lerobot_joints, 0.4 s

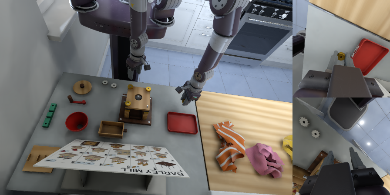R joints -57 33 42 95 0 10 -173, 237 87 94, -1 -1 -100, -77 64 0, 52. L joints 33 47 29 96 1 8 67, 354 380 64, 0 0 -100, 98 20 0, 25. Torso joints 776. Base. Camera 804 91 716, -56 9 -83, -5 99 15
{"right_j1.pos": -57.4, "right_j2.pos": 33.1, "right_j3.pos": 42.0, "right_j4.pos": 95.4, "right_j5.pos": 0.2, "right_j6.pos": 9.9, "right_j7.pos": -173.1, "right_grip.pos": 56, "left_j1.pos": 33.1, "left_j2.pos": 47.0, "left_j3.pos": 29.1, "left_j4.pos": 96.3, "left_j5.pos": 1.4, "left_j6.pos": 7.5, "left_j7.pos": 67.3, "left_grip.pos": 26, "t1.pos": 776.1, "forward.pos": 0.0, "left.pos": 0.0, "turn_left.pos": 0.0}

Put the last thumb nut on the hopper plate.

{"right_j1.pos": -55.9, "right_j2.pos": 37.4, "right_j3.pos": 37.9, "right_j4.pos": 102.6, "right_j5.pos": -6.0, "right_j6.pos": 3.4, "right_j7.pos": -174.0, "right_grip.pos": 56, "left_j1.pos": 28.3, "left_j2.pos": 44.8, "left_j3.pos": 28.3, "left_j4.pos": 98.6, "left_j5.pos": 1.6, "left_j6.pos": 8.2, "left_j7.pos": 78.0, "left_grip.pos": 0, "t1.pos": 776.1, "forward.pos": 0.0, "left.pos": 0.0, "turn_left.pos": 0.0}
